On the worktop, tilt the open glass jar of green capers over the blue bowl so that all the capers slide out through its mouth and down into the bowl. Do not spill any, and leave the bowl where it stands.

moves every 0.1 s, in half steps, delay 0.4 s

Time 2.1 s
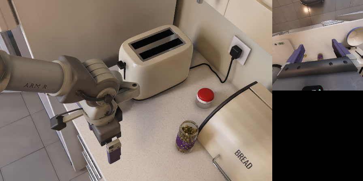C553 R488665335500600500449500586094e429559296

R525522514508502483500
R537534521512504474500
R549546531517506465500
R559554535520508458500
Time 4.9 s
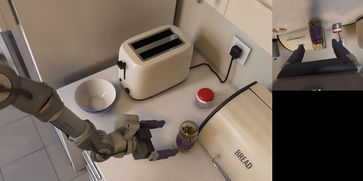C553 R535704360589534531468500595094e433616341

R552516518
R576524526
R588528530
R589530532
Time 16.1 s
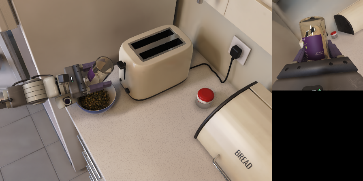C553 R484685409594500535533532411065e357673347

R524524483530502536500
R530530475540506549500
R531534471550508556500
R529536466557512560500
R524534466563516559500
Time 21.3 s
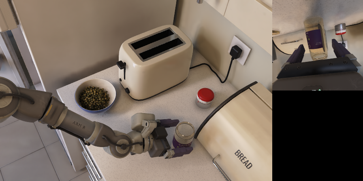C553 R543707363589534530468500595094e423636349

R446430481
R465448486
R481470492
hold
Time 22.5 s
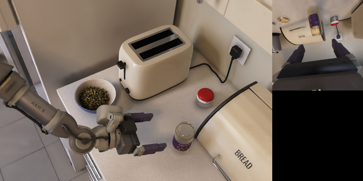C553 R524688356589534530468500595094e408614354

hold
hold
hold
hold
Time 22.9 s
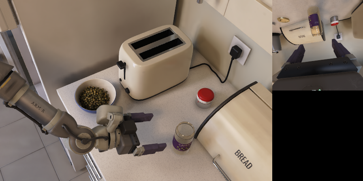C553 R524688356589534530468500595094e408614354

done
